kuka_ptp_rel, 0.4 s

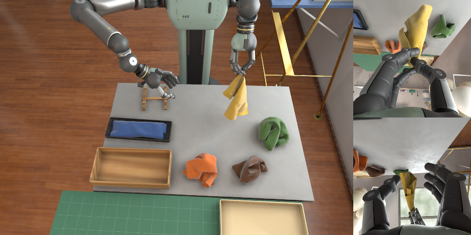R joints 108 54 -104 105 -47 35 -22, 539 -103 962, 0 71 -71, -100 0 0, 50, tips 0 -34 145, 23 33 147, 0 34 146, -23 33 146. L joints 149 33 -119 111 -71 22 75, 554 171 1106, 43 1 -90, -1 100 1, 0, tips 0 5 144, 23 6 143, 0 -11 150, -23 8 143. Torso joints 608. Base. Camera 1269 -16 1870, -54 -6 -84, -5 100 -4

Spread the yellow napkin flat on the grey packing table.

R: GRIP(50.0)
